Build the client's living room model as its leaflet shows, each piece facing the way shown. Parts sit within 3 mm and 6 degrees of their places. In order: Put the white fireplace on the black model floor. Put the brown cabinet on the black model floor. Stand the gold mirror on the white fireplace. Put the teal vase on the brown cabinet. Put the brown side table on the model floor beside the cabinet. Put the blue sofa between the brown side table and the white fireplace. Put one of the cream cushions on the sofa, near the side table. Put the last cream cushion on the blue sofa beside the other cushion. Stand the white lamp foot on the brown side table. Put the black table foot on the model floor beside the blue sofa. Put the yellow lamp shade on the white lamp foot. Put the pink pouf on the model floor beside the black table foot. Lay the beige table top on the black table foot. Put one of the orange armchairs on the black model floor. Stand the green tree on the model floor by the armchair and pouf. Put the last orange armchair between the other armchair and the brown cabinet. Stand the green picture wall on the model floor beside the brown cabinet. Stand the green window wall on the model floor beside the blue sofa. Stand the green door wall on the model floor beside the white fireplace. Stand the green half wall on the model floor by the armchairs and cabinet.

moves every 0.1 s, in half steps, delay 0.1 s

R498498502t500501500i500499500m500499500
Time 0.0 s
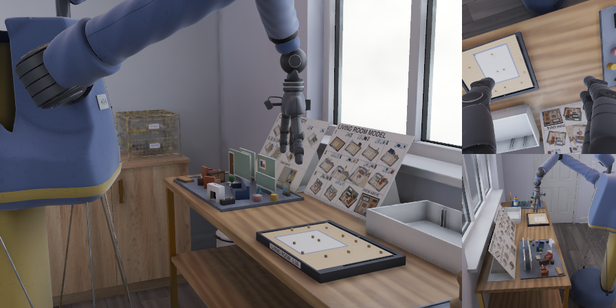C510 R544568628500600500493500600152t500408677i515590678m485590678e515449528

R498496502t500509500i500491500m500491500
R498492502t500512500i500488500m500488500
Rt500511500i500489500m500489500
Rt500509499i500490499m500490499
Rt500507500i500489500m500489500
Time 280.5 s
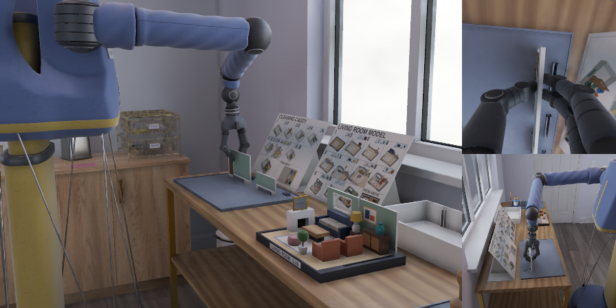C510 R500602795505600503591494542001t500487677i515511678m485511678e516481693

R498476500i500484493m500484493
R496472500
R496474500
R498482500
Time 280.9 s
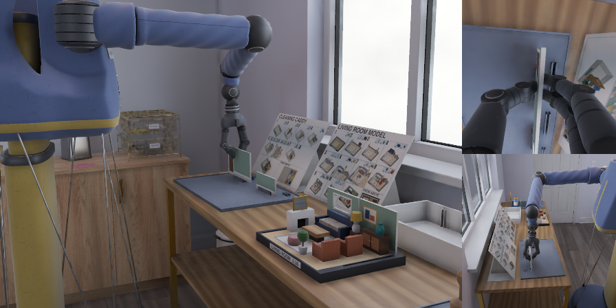C510 R500599795505600503591494542000t500488676i515510678m485510678e516479693

hold
hold
hold
R496472502
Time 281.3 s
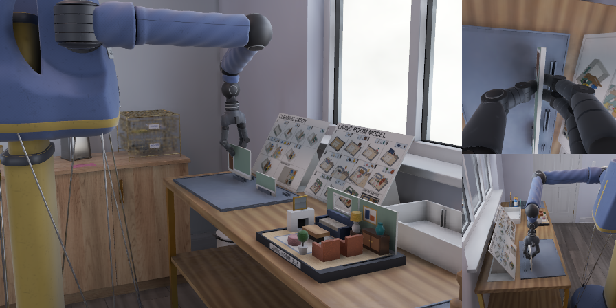C510 R500597795505600503591494542000t500488676i515510678m485510678e517478692

R498444496
R503426470498494500500
R507428438496484502500e518434447
R514448407494476504500e521412427
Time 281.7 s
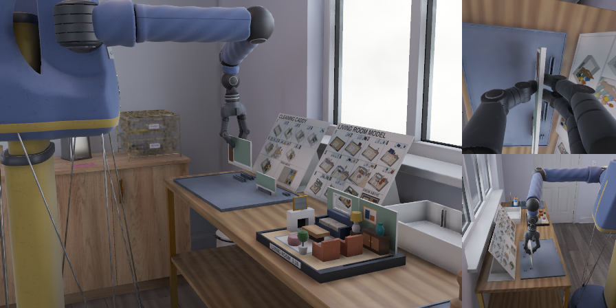C510 R501586791505600503589494545000t500488676i515510678m485510678e518473689

R517476383492470506500e522432415
R517494373492466508500e524464399
R518500371492466506500e520478399
R519498373492468506500e516478399
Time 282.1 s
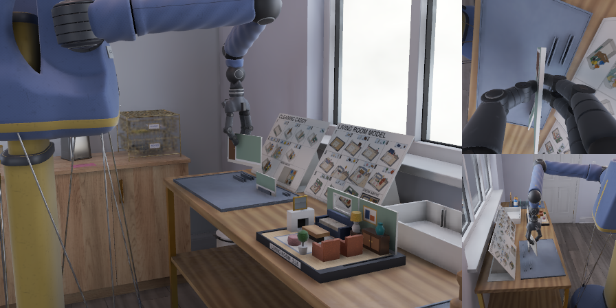C510 R504581766502600499577499564000t500488676i515510678m485510678e523459671

R517498373490468506500
R517498375490466504500
R515500375490466502500e504482408
R516498373490468502500e500480408
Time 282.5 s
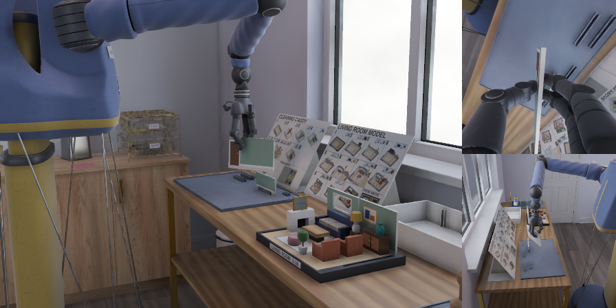C510 R508581739501600494559504580000t500488676i515510678m485510678e525454649

R517498373490468502500e496480408
R517498375490468502500e492480410
R515498375488468501500e490480411
R515496377488468499500e486478413
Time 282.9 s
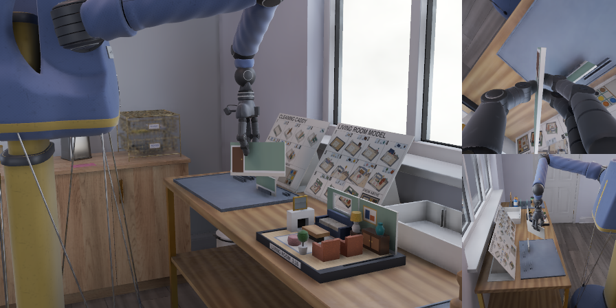C510 R512581711502599488538510592000t500488676i515510678m485510678e524449628

R515498375490468500500e482484407
R515498375490468500500e478486401
R515496375490468500500e474488401
R515498377490468498500e470490401
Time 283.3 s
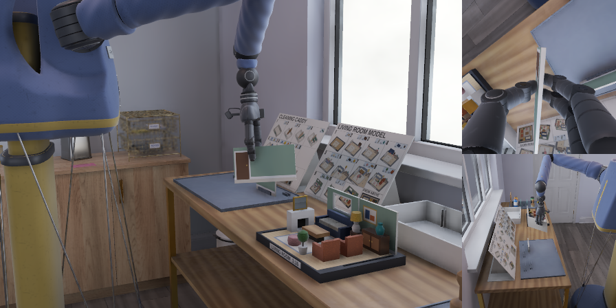C510 R516581684506598483515516598000t500488676i515510678m485511678e520445608

R515496377490468496500e465490394
R513498376490468496500e460496396
R513496376490468496500e453500390
R515496379492468496500e443504383
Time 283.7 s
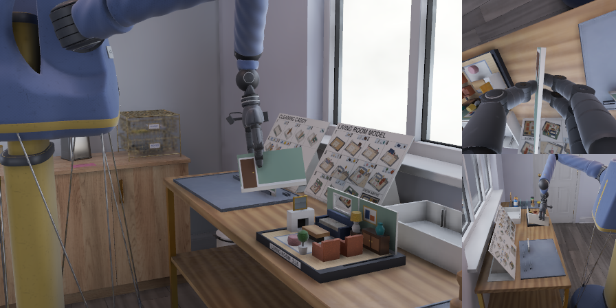C510 R520581657513597480492521597000t500488676i515510678m485511678e512443586

R515498385492470496500e439510385
R510498402494476496500e442510403
R507498424494482496500e451514422
R508500442494484496500e457530430
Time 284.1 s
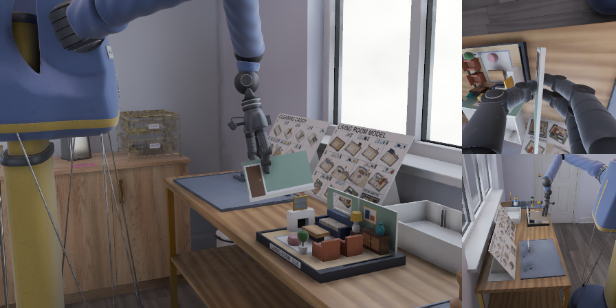C510 R523581633519596479473526593000t500488676i515510678m485511678e500444562

R508508448496486496500e457534434
R508518450496490498500
R510524454498492498500
R509536468498494498500
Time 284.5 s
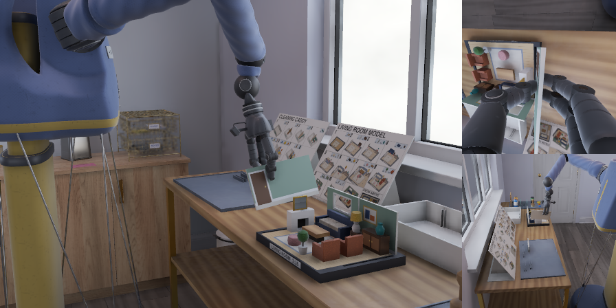C510 R526584622523595479465528589000t500488676i515510678m485511678e491449550

R509544480
R508546490
R508542494
R504524496500498498500e491530484
